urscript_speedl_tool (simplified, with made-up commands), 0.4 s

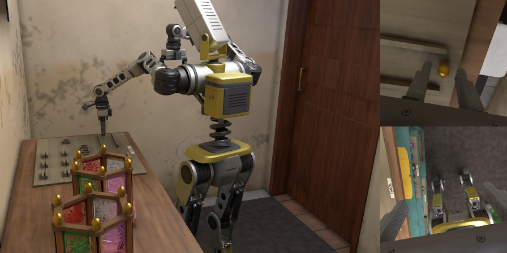R -73 302 1805, 0 100 0, 83 0 56, 110. L -422 598 1789, 1 100 0, -28 0 96, 36. Base. Camera 633, 1 30 95, 100 -3 0

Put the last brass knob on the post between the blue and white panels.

right: speedl(in_tool([0.000, 0.000, 0.000, 0.00, 0.00, 0.00]), a=5)
right: rq_move(0)
left: speedl(in_tool([-0.001, 0.000, 0.022, 0.00, 0.00, 0.00]), a=5)
left: rq_move(172)
set_base([0.000, 0.000, 0.000])
